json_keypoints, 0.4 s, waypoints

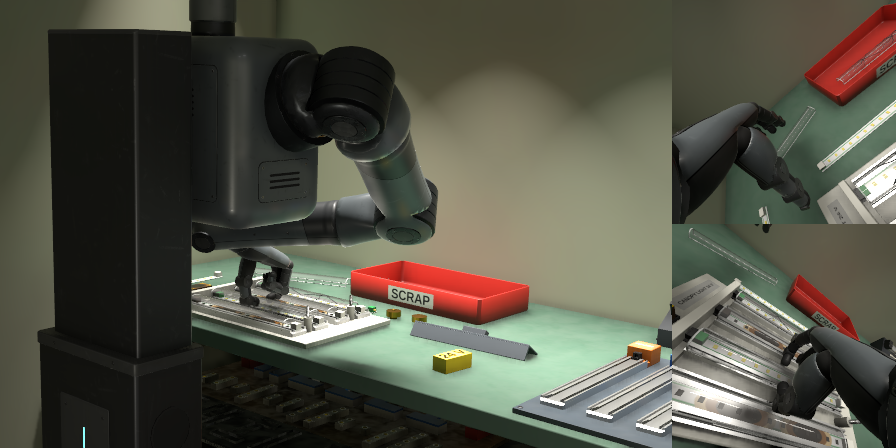R 351 192 891, 1 0 -100, 98 -18 1, 13, tips 16 26 108, 26 65 109, 6 45 64, -14 43 57. L 540 362 986, 1 -1 -100, -99 11 -1, 96, tips 17 13 122, 29 -106 123, 6 -107 125, -18 -107 121. Base. Camera -889 -1035 1331, 75 64 -16, 65 -76 2
{"right": {"points": [349.9, 191.5, 1010.5, 335.2, 195.0, 890.4, 367.2, 189.2, 890.7], "thumb": [16.3, 25.9, 107.9], "index": [25.6, 64.9, 109.3], "middle": [5.6, 45.2, 63.5], "ring": [-13.5, 42.5, 56.5]}, "left": {"points": [539.8, 363.1, 1105.5, 482.8, 368.3, 985.2, 598.1, 356.0, 985.9], "thumb": [16.9, 12.7, 122.0], "index": [29.1, -106.0, 123.5], "middle": [5.6, -107.1, 124.5], "ring": [-18.0, -107.0, 121.0]}, "base": [0.0, 0.0, 0.000]}

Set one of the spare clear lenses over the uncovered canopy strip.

{"right": {"points": [349.8, 191.7, 1010.4, 332.9, 195.6, 890.3, 369.3, 189.0, 890.6], "thumb": [16.6, 22.5, 108.1], "index": [25.6, 68.4, 109.6], "ring": [-13.4, 42.6, 56.5]}, "left": {"points": [539.7, 363.2, 1105.7, 482.7, 368.4, 985.3, 598.0, 356.0, 986.0], "thumb": [16.8, 12.6, 122.0], "middle": [5.6, -106.9, 124.6]}, "base": [-0.1, 0.0, 0.000]}
